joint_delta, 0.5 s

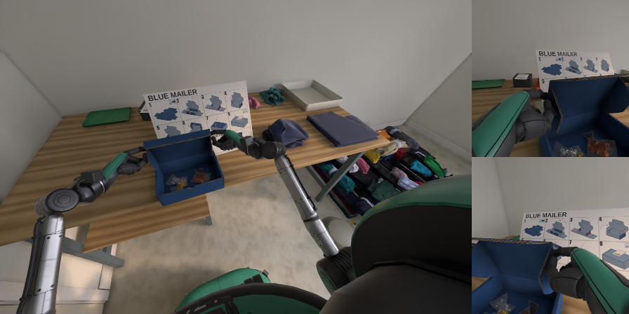R joints 5 12 -2 114 49 -52 12, 519 -106 924, 23 70 -67, 95 -2 31, 0, tips 33 78 94, 29 111 121, 6 40 64, -10 38 59, -22 37 54. L joints 6 14 -1 112 51 -54 10, 517 111 914, 19 -70 -69, -96 3 -28, 0, tips 33 -78 94, 29 -111 121, 5 -41 64, -10 -38 58, -22 -38 55. Torso joints 275. Base. Head -20 42. Camera 117 -29 1329, 63 -25 -74, -34 -94 3

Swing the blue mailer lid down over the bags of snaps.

R517521518477537492483500t501498502i500499500m500500500r500500500l500500501 L516519518477537493481500t500500501i500503500m500500500r500500500l499500500 B500500500
